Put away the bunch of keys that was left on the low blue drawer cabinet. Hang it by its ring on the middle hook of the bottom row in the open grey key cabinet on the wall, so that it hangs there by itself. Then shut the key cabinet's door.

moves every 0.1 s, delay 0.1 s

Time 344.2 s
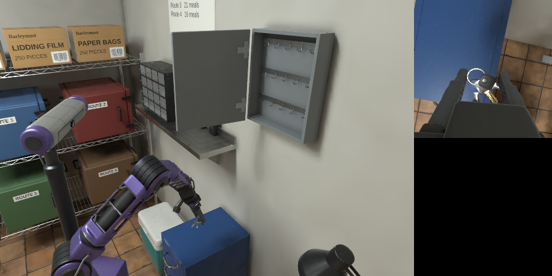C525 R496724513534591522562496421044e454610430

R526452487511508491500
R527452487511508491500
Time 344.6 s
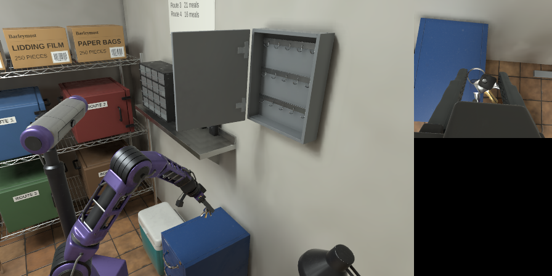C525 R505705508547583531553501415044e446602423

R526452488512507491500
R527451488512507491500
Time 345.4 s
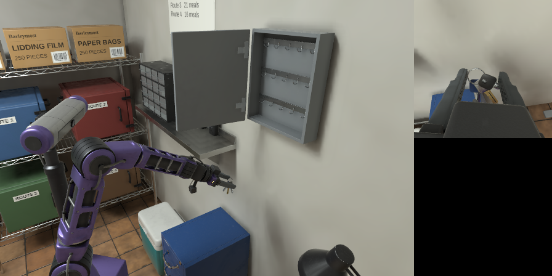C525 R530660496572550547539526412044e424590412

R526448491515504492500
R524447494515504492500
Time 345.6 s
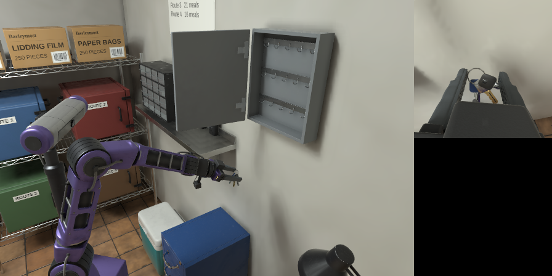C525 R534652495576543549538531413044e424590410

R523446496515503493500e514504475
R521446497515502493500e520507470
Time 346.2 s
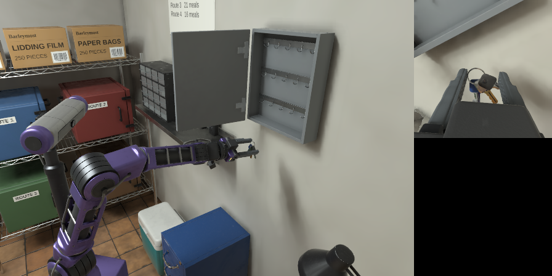C525 R548614491584511554540554426044e438596392

R508470502509500496500e521513487
R505482502506500497500
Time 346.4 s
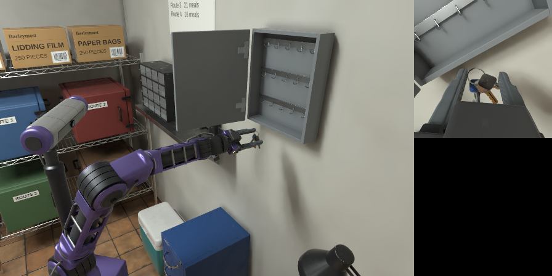C525 R550607492584505554542557430044e441597390

R501491502
hold
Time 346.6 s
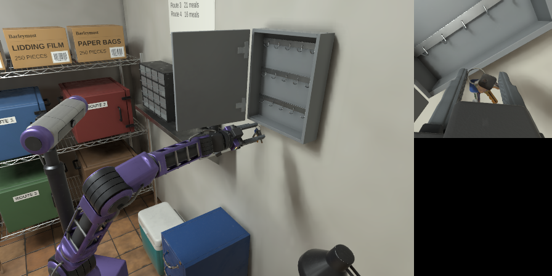C525 R551603492584500554543560432044e443599388

hold
hold
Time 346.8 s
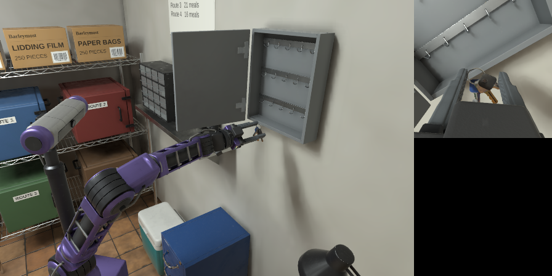C525 R551602492584500554544560433044e444600388

hold
R500500500
R501497500
R503492500
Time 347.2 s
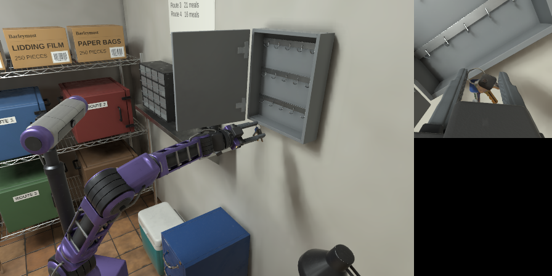C525 R551602492584500554544560433044e444599388

R507485502
R513477504
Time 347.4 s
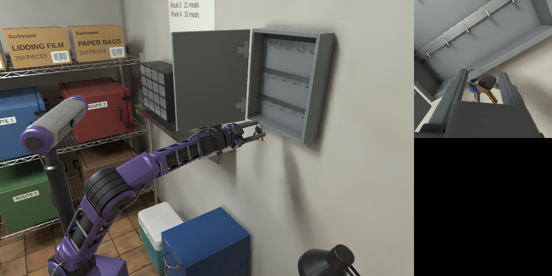C525 R552601492584500554544560433044e444599389

R519473506
R523475510
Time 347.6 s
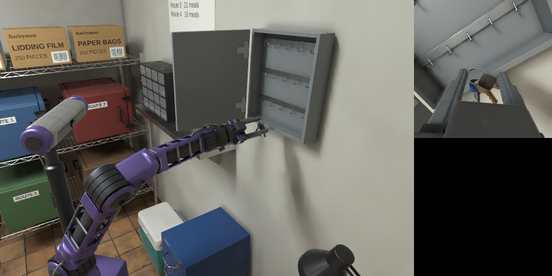C525 R555596493584500554544560433044e443598392

R524482513
R523488514
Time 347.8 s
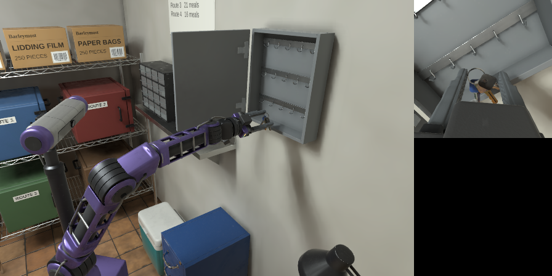C525 R561590495584500554544560433044e445599402

R518494511
R513499507
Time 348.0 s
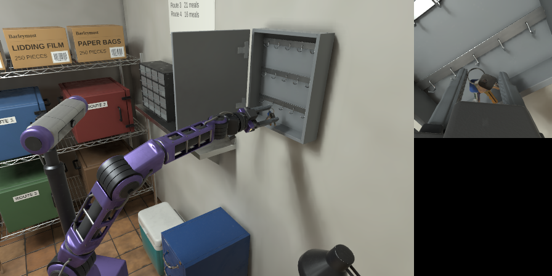C525 R564588498584500554544560433044e447600404

R507500504
hold
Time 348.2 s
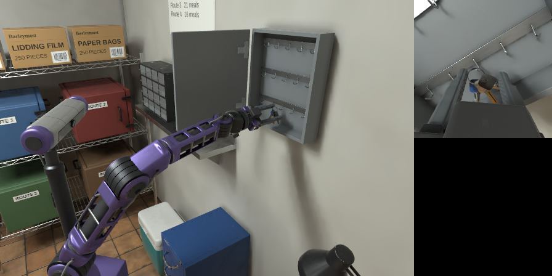C525 R568588499584500554543560433044e450602406

hold
hold
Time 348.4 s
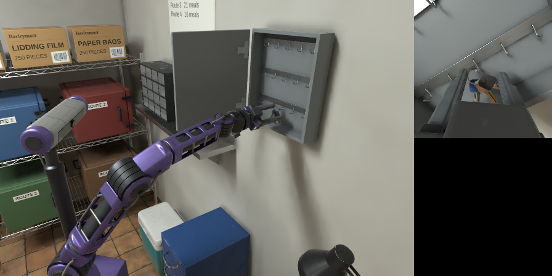C525 R568588500584500554544560433044e451602407

R502500501
R504500502
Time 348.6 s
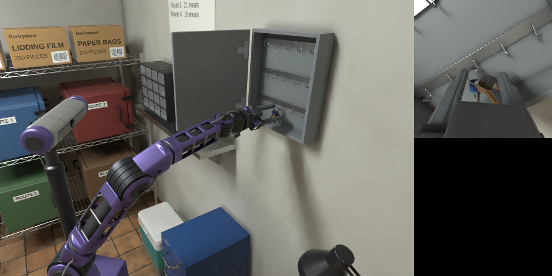C525 R568588500584500554544560433044e451603407

R507500503
R507500504
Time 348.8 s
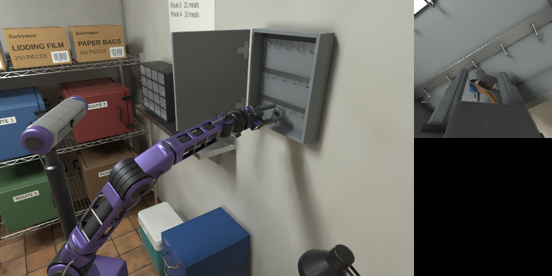C525 R570588500584500554543560433044e452604408

R507503505
R506505504
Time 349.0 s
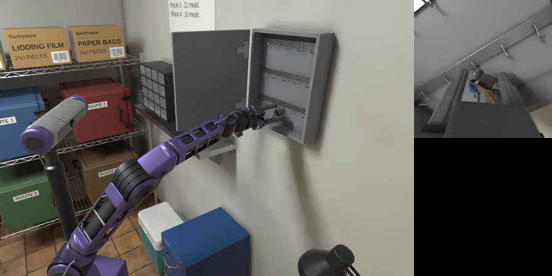C525 R571588502584500554543560433044e454605409

R505505503
R504504503
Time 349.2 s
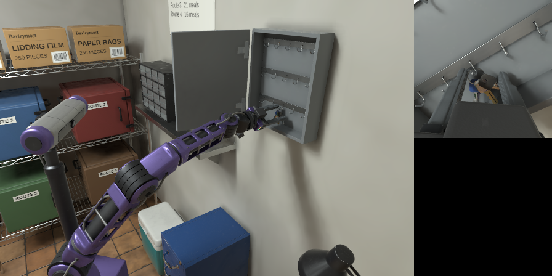C525 R572589502584500554543560433044e455606409

R503504503
R502503502
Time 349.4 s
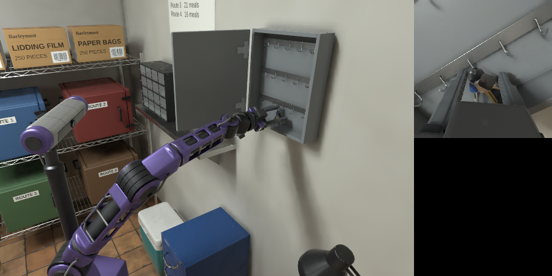C525 R573590503584500554543560433044e456606410

hold
hold
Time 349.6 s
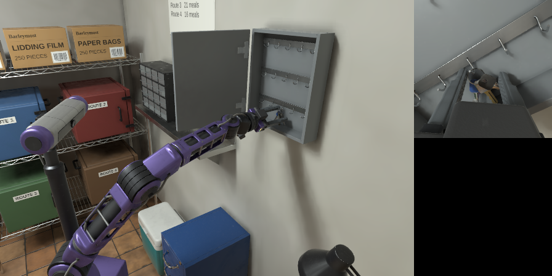C525 R573591503584500554543560433044e456607410

hold
R500500500500500500518
hold
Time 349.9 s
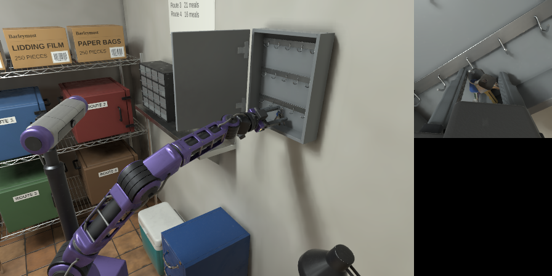C525 R573591503584500554543560433045e456607410

hold
hold
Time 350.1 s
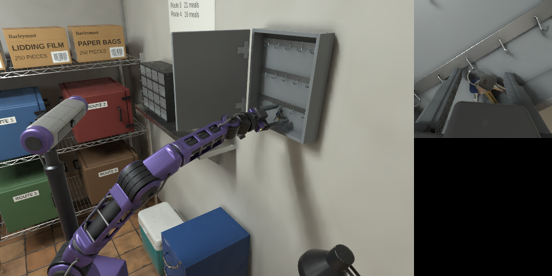C525 R573591503584500554543560433062e456607410

R498500498
R494500495
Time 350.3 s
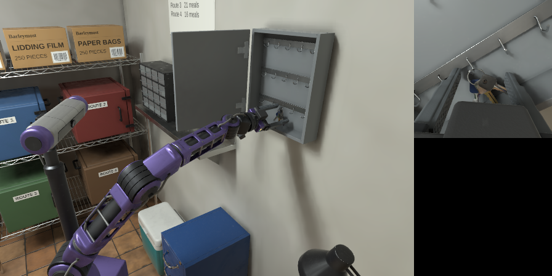C525 R573591503584500554543560433062e456606410

R486499490
R478500485
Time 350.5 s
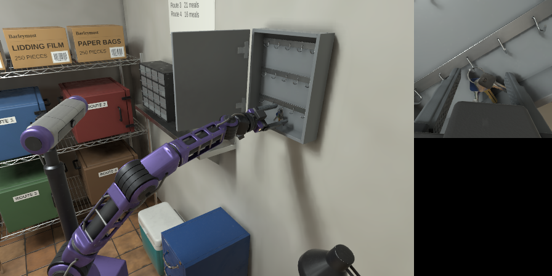C525 R570591501584500554543560433062e453604408

R473500482
R472501481
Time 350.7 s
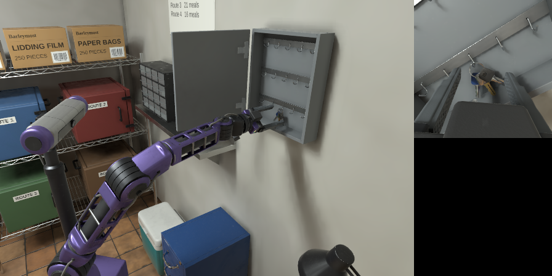C525 R565590497584500554544560433062e447600403

R476502484
R483501489
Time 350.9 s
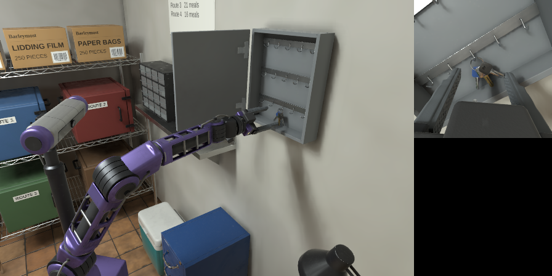C525 R560591494584500554544560433062e444598400

R491501495
hold
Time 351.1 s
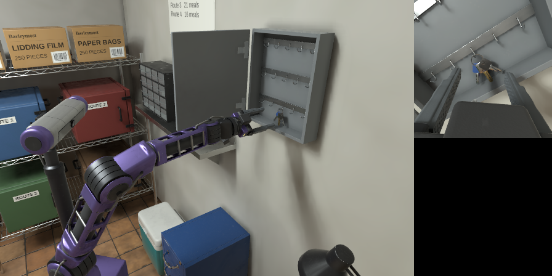C525 R557591492584500554544560433062e440596397

R499500500
hold
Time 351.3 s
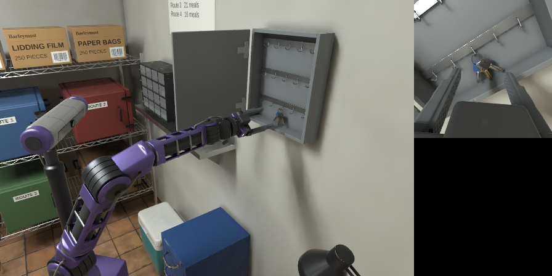C525 R557591492584500554544560433062e440596397

hold
R496504501499501499496
R490508502498501497485
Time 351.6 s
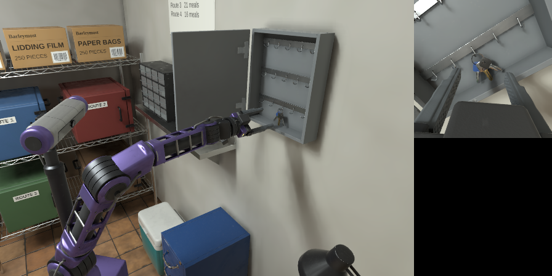C525 R556591492584500554544560432062e440596396

R480514503497502494500
R470520504496503490484
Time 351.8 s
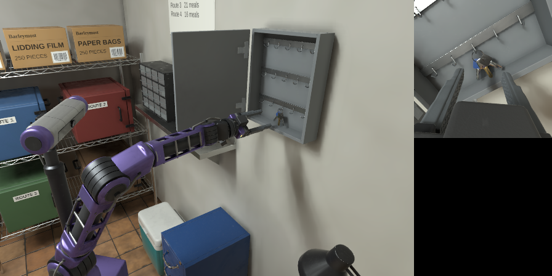C525 R554592493584499554544558431048e440596395

R461524507495503487500e509508478
R457526507495504486483e508507485
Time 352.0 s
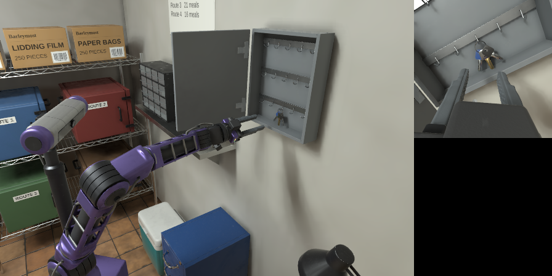C525 R546598494586493551547551428032e441598388

R455528507495504486500e501501496
R453528509494504485490
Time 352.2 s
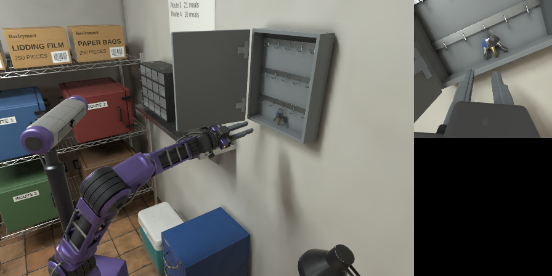C525 R539602495586488550549545426017e442598387

R455526509494505485500
R457524512494507486495
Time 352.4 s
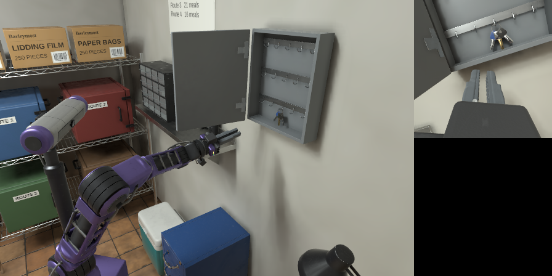C525 R529608497586480548552536423005e441598388

R459517516495509486500
R463511520496511486500
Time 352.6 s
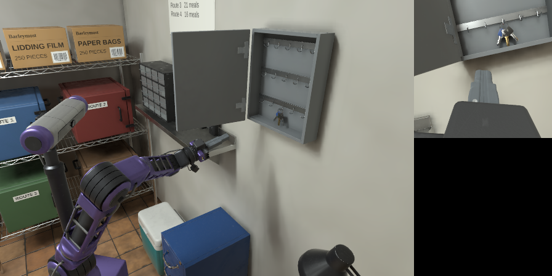C525 R519613499585473545552527419000e441597393

R464505524496513486500
R466501527497514487500
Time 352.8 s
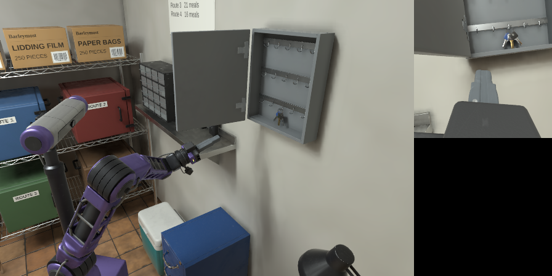C525 R509616505585464538546518413000e444598407

R466499526497514487500e506511555
R467496525497514488500e492507554
